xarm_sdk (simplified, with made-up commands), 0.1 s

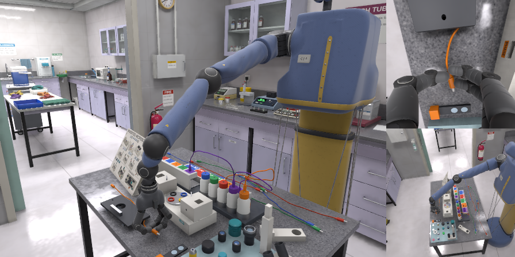R 997 -260 26, -1 1 -100, -97 23 1, 2, tips 0 -14 159, 15 4 161, -15 18 160. Base. Camera 1550 465 690, -71 -65 -27, -67 74 -1
arm.set_servo_cartesian([997.0, -260.0, 26.0, 179.2, 0.3, -103.3])
arm.set_gripper_position(12)
arm.move_thumb(0.0, -13.8, 158.9)
arm.move_index(15.2, 3.9, 160.9)
arm.move_middle(-15.2, 17.8, 159.9)
base.move(0.0, 0.0, 0.0)

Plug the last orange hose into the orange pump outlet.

arm.set_servo_cartesian([1008.8, -259.7, 10.6, 179.5, 0.2, -97.7])
arm.set_gripper_position(3)
arm.move_thumb(0.0, -9.9, 156.5)
arm.move_index(15.2, 0.7, 159.0)
arm.move_middle(-15.2, 15.2, 158.6)
base.move(0.1, 0.0, 0.0)
